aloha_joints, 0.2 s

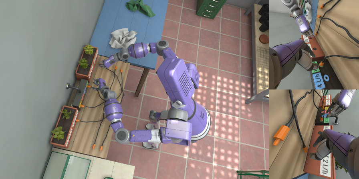R joints 81 60 -70 83 90 -15 -79, 656 -309 44, 73 -22 -64, 32 95 5, 15, tips 14 25 125, 15 68 125, 6 43 74, -10 40 66. L joints 97 17 -83 82 37 -35 -24, 653 -87 92, 76 3 -64, -3 100 0, 16, tips 15 -25 124, 15 -69 125, 6 -44 72, -10 -41 66. Torso joints 397. Base. Camera 417 487 1541, -4 -39 -92, -97 -20 13
[1.701, 0.304, -1.444, 1.434, 0.644, -0.614, -0.420, 0.17, 0.015, -0.025, 0.124, 0.015, -0.069, 0.125, 0.006, -0.044, 0.072, -0.010, -0.041, 0.066, 1.421, 1.041, -1.219, 1.448, 1.567, -0.260, -1.381, 0.16, 0.014, 0.025, 0.125, 0.015, 0.068, 0.125, 0.006, 0.043, 0.074, -0.010, 0.040, 0.066, 0.397, 0.000, 0.000, 0.000]

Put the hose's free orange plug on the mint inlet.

[1.702, 0.308, -1.442, 1.446, 0.642, -0.623, -0.416, 0.17, 0.015, -0.026, 0.125, 0.015, -0.068, 0.126, 0.006, -0.044, 0.073, -0.010, -0.040, 0.065, 1.413, 1.039, -1.214, 1.440, 1.585, -0.256, -1.407, 0.16, 0.014, 0.025, 0.125, 0.015, 0.068, 0.125, 0.006, 0.044, 0.074, -0.010, 0.041, 0.065, 0.397, 0.000, 0.000, 0.000]
